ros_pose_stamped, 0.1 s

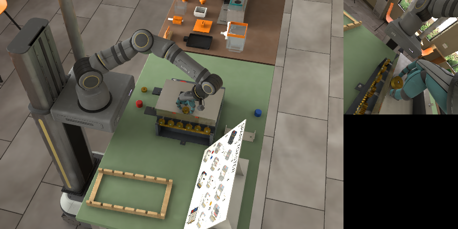R 452 45 167, 0 0 -100, -98 22 0, 24, tips 12 14 104, 13 65 105, 6 36 60. Base. Camera 730 -1027 1458, -19 61 -77, 96 27 -3
pose: {position: {x: 0.4523, y: 0.0448, z: 0.1674}, orientation: {x: 0.625, y: -0.781, z: 0.000, w: 0.002}}
gripper: {position: 0.0241}
thumb: {thumb_x: 0.0119, thumb_y: 0.0138, thumb_z: 0.1040}
index: {index_x: 0.0130, index_y: 0.0647, index_z: 0.1049}
middle: {middle_x: 0.0057, middle_y: 0.0364, middle_z: 0.0605}
base: {forward: 0.0000, left: 0.0000, turn_left: 0.000}

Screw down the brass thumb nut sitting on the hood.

pose: {position: {x: 0.4535, y: 0.0458, z: 0.1670}, orientation: {x: 0.790, y: -0.613, z: 0.002, w: -0.002}}
gripper: {position: 0.0242}
thumb: {thumb_x: 0.0122, thumb_y: 0.0138, thumb_z: 0.1040}
index: {index_x: 0.0129, index_y: 0.0649, index_z: 0.1048}
middle: {middle_x: 0.0057, middle_y: 0.0370, middle_z: 0.0619}
base: {forward: 0.0000, left: 0.0001, turn_left: 0.000}
